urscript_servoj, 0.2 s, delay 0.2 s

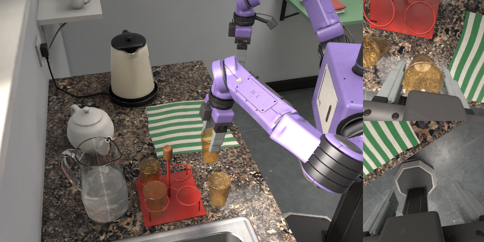R joints 152 45 58 114 -12 -110 92, 392 -163 1092, 0 0 -100, 0 -100 0, 94. L joints 138 49 62 113 -35 -104 111, 460 196 1038, 15 6 -99, 37 -93 0, 59. Torso joints 675. Base. Camera 430 988 1764, 11 -76 -64, -99 -14 0
servoj([2.6452, 0.7807, 1.0204, 1.9840, -0.2011, -1.9136, 1.6083]) # right
rq_move(0) # right
servoj([2.4165, 0.8536, 1.0777, 1.9773, -0.6048, -1.8233, 1.9434]) # left
rq_move(95) # left
set_torso([0.675])
set_base([0.000, 0.000, 0.0000])

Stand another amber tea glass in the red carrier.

servoj([2.6479, 0.7815, 1.0204, 1.9837, -0.1975, -1.9168, 1.6092]) # right
servoj([2.3152, 0.8302, 1.0777, 1.6961, -0.6532, -1.8559, 1.7246]) # left
rq_move(118) # left
set_torso([0.674])
set_base([0.000, 0.000, -0.0001])
